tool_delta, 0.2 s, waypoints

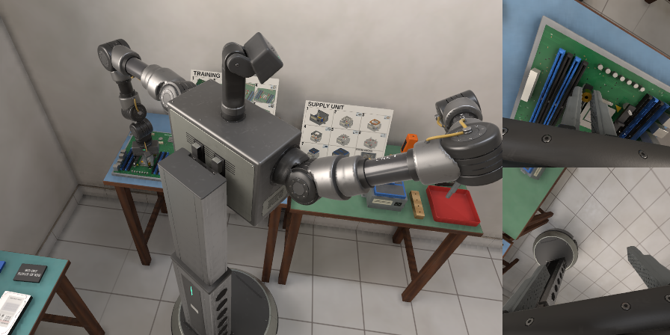R 576 808 724, 0 100 0, 74 0 -67, 110. L -419 1226 1174, 0 100 0, -99 0 -13, 14. Base. Camera 2129, 3 73 69, 100 -4 0

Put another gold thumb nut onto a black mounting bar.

R501500500 L501500505500500500487 B500500500
